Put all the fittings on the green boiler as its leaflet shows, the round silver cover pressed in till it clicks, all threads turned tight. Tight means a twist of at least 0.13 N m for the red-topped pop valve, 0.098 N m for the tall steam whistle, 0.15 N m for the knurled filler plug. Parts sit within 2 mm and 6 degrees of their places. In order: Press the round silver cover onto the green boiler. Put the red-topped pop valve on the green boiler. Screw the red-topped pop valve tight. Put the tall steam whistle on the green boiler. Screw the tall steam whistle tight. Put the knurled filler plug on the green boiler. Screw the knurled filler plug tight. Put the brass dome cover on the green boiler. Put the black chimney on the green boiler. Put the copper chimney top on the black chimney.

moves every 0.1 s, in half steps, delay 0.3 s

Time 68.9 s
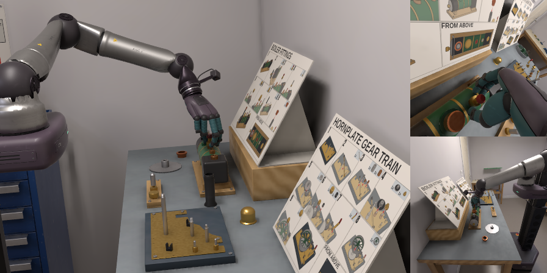C516 R497612651500600500552500415028t515525624i524568625m506568625r490541562l478540557e397531675

hold
R498500498r500499501l500499501
R498500500
hold
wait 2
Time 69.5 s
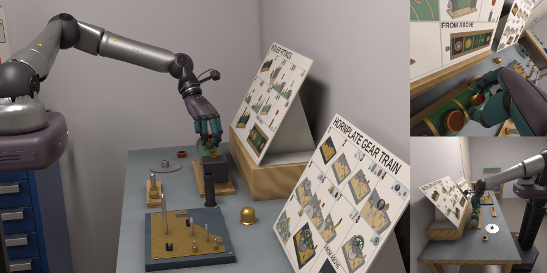C516 R497613652500600500552500415028t515525624i523568626m506568625r490540566l479539560e397531675

R498478498
R494462495500496500500i500498500
R479462484500478500500t500505499i500496499m500497499l501500499
R459480470500454500500t500503501i500498500m500498500l501500500
R440498456500424500500t500506499i500496499m500496499l500500499
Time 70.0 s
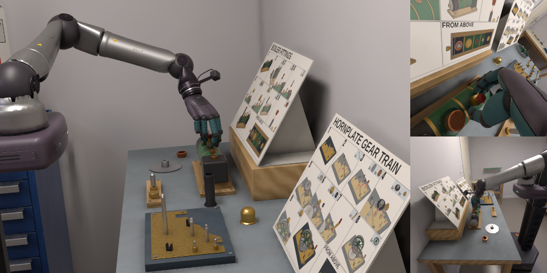C516 R497612652500600500552500415028t515525624i523568626m506568625r490540566l478539560e397531675

R431510447500404500500t500498500i501500500m501500500l500501500
R435514448500400500500t500499500i500501500m500501500l500501500
R440514452500404500500
R448510459500408500500
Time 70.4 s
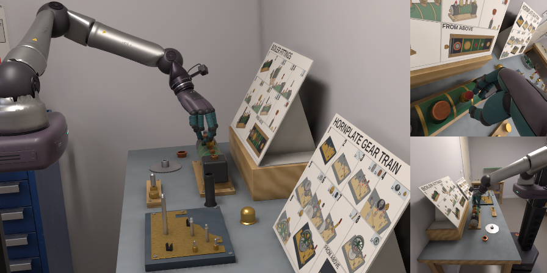C516 R492608648500600500570500429021t515529624i523565625m506565625r490540566l479539560e390520672

R453506463500412498500l500499500e613378326
R457502468500414496500e604416337
R457504472502416498500e588446356
R455506472502414500500e581466367
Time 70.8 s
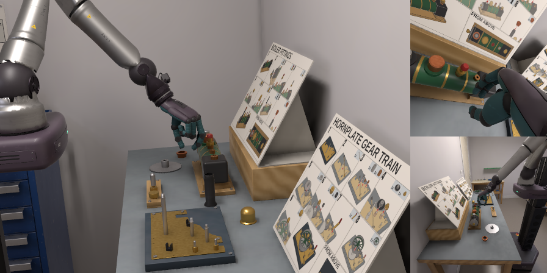C516 R481611640498600500598501479023t515528624i523566625m506566625r490540566l479540560e399491651

R453508469502414500500e572480374
R449510463502412502500e565490384
R444512456502408502500e558498397
R438514452502408502500e550506418
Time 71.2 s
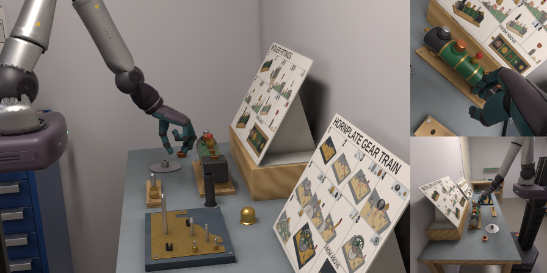C516 R474612635500600499595500530023t515528624i523566625m506566625r490540566l478539560e414479625

R437516450502414502500e542510440
R442516454502428504500
R461512466500456504500
hold
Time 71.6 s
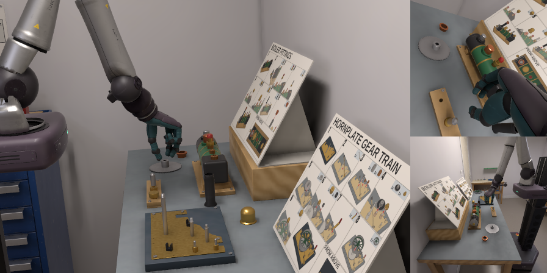C516 R465613629501600499566499575023t515528624i523566625m506566625r490540566l478539560e424478607

hold
hold
R498502496500500500500
hold
